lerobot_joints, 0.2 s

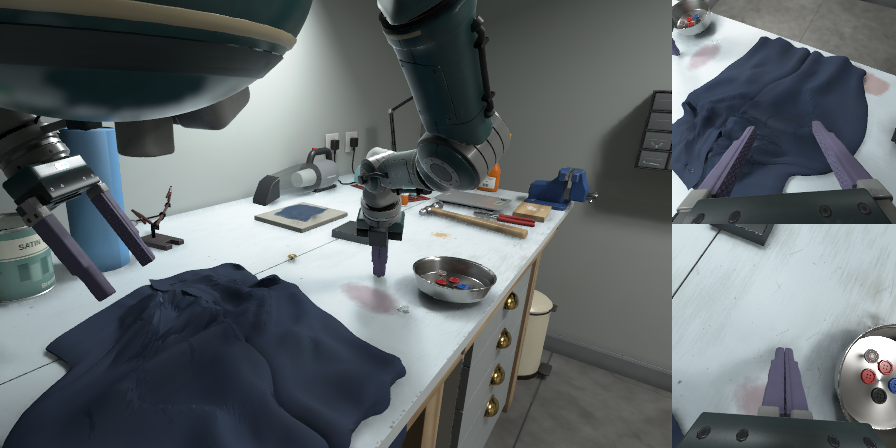R joints 24 36 -35 69 -152 57 41, 418 -333 19, 38 -15 -91, -37 -93 0, 0. L joints -9 25 -22 139 53 -101 125, 153 49 145, -11 -54 -83, -97 23 -1, 80. Torso joints 752. Camera -331 -106 352, 94 -17 -30, -17 -99 4
{"right_j1.pos": 24.4, "right_j2.pos": 36.1, "right_j3.pos": -34.9, "right_j4.pos": 69.1, "right_j5.pos": -152.1, "right_j6.pos": 57.4, "right_j7.pos": 41.4, "right_grip.pos": 0, "left_j1.pos": -8.8, "left_j2.pos": 24.9, "left_j3.pos": -21.5, "left_j4.pos": 138.7, "left_j5.pos": 52.8, "left_j6.pos": -100.8, "left_j7.pos": 124.9, "left_grip.pos": 100, "t1.pos": 752.3}

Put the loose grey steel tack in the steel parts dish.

{"right_j1.pos": 23.9, "right_j2.pos": 38.4, "right_j3.pos": -34.0, "right_j4.pos": 74.0, "right_j5.pos": -151.3, "right_j6.pos": 60.9, "right_j7.pos": 42.6, "right_grip.pos": 0, "left_j1.pos": -8.8, "left_j2.pos": 24.8, "left_j3.pos": -21.5, "left_j4.pos": 138.7, "left_j5.pos": 52.8, "left_j6.pos": -100.8, "left_j7.pos": 124.9, "left_grip.pos": 100, "t1.pos": 752.4}
